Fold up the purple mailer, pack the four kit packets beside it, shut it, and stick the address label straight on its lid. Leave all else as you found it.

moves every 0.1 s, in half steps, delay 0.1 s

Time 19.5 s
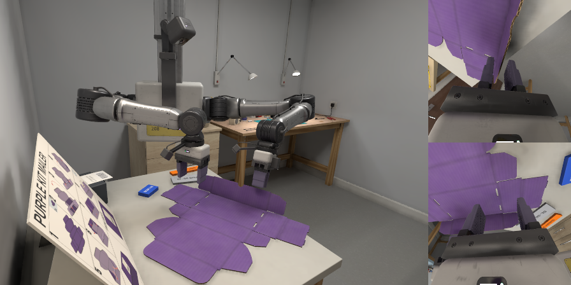C517 R486587430499600501413499550062e407536450 L538590437483594471542533585015e592537517

R561556486 L535482499507466511500e507496521
R535564493 L535492499509466510500e503494514
R514562497 L534494497509466510500
R501538498 L536496497509464510500
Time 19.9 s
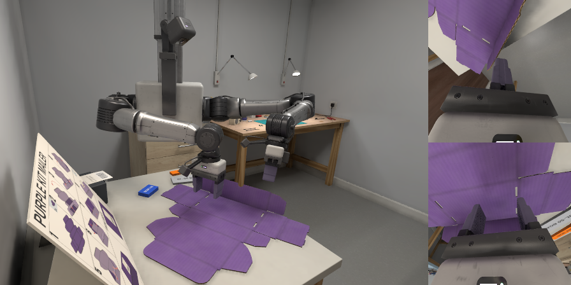C517 R495600429500600500414500551062e417544452 L545588437483595473517530594000e593537521

L536500497509464510500
L536502497509466510500
R500500500 L536504497508466508500
L536504497508464508500
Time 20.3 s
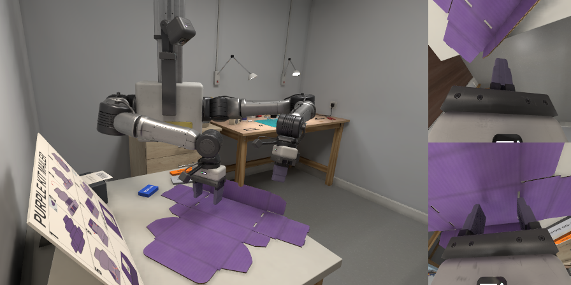C517 R495601428500600500414500551062e417544451 L553588437483595474491524597000e594538523

L534504495509464510500
L530508494507466511500
L525512494507466511500
L517518494509466510500
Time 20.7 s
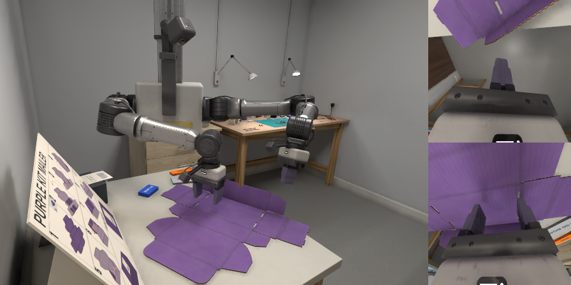C517 R494601428500600500414500551062e417544451 L559589436482595475468518593000e594539524

L510522491509464510500e498498492
L501528489508464508500e494494485
L497530488508466508500
L493534489509466510500
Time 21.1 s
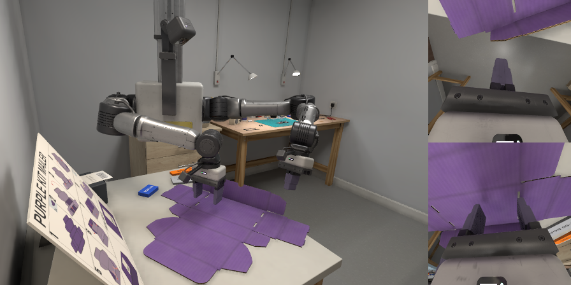C517 R494602428500600500414500551062e417545451 L560595433482596477442508581000e594539521

L491534490507464511500
L493536489509464510500
L491534490509466510500
L491534490509466510500
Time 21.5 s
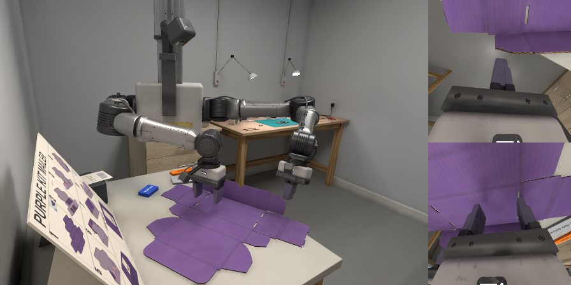C517 R494601428500600500414500551062e417545451 L559602431480596478423498563000e592540517

L493532489506468509500
L496520493503480505500
hold
hold
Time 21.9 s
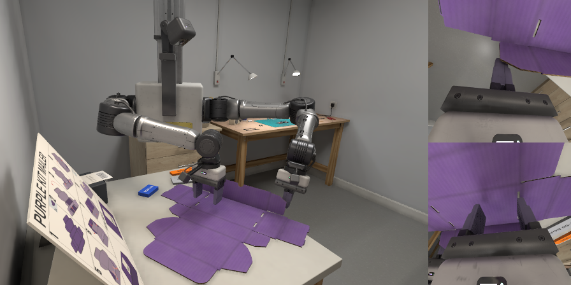C517 R494601428500600500414500551062e417545451 L558607430479595478414493550000e592542515

L500500500500500500500
hold
R500504500
R502528501
R506552500 L500498498
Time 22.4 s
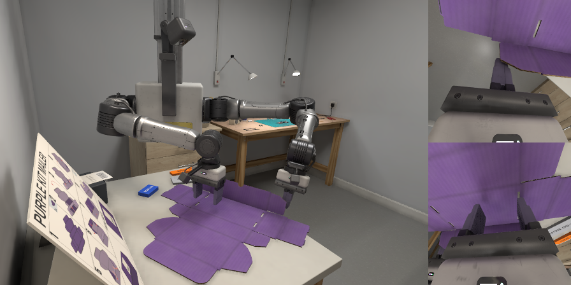C517 R495603428500600500414500551062e417546451 L558607430479595478414493550000e591542515

R507556502 L495498487497500503500
R504542501 L489496472493500504500
R502522500 L481498466
L476500469
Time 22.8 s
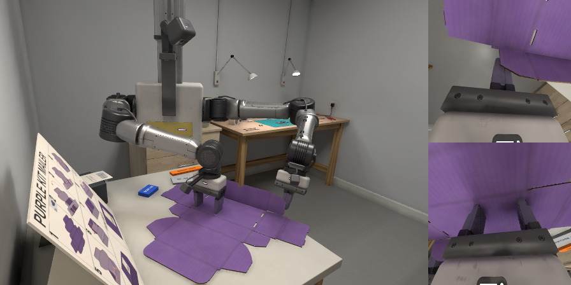C517 R495610429500600500414500551062e418550452 L555606425478594475414493551000e590542511

L468500473498500500500e483492465
L461500477
L457500484
L456500489
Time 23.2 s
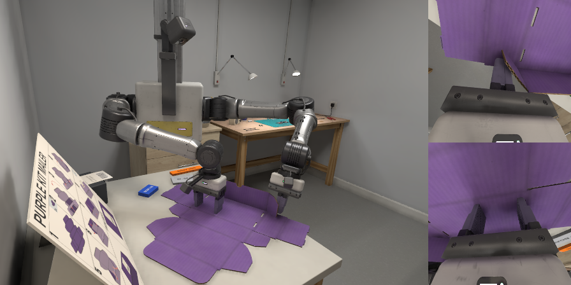C517 R495610429500600500414500551062e418549452 L549606420477594474414493551000e587540506

L460494488
L463490485
L466490490
L468492496
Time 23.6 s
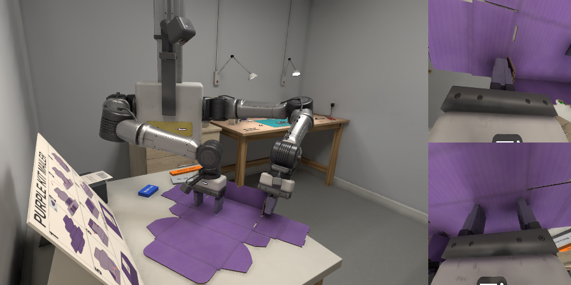C517 R495610429500600500414500551062e418549452 L540605417478594474414493551000e584540501

L468494504500500498500e491488488
L470496512499500496500e495484495
L474500521497500495500
L482506527497500495500
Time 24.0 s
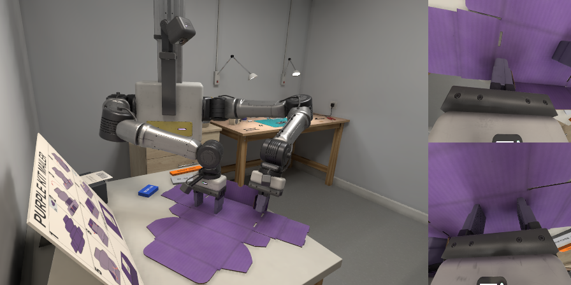C517 R495610429500600500414500551062e418549452 L533604419480594473414496551000e583537499

L490508532497500495500
L497510530499500494500
L502508522499500496500
L505506513
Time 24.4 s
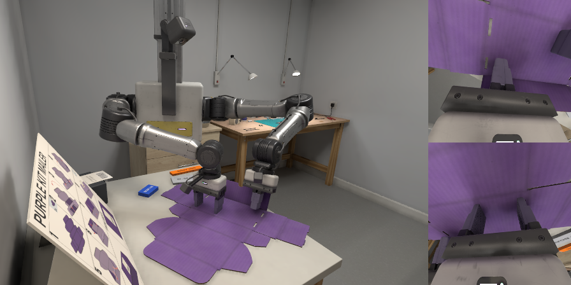C517 R495610429500600500414500551062e418549452 L532606424483594472414500551000e584537501

hold
L503500497502500500500
L511496462507500496500
L523494430514500492500e458490441
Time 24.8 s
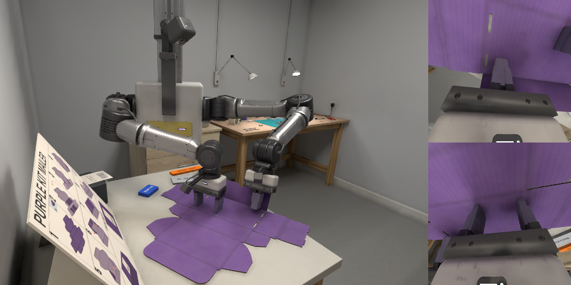C517 R495610429500600500414500551062e418549452 L533606422484595473414500551000e583537500

L546492420518500489500e456494441
L569492431518500489500e463502454
L586494443518500489500e467508459
L592494447516500490500e464508458
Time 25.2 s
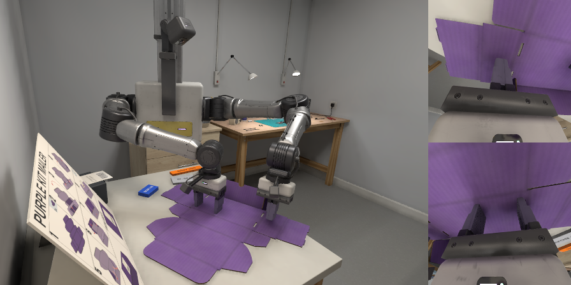C517 R495610429500600500414500551062e418549452 L546605407491599486414499551000e575537489

L590496450516500490500
L585500453516500490500
L572506459514500490500
L556514469510500491500
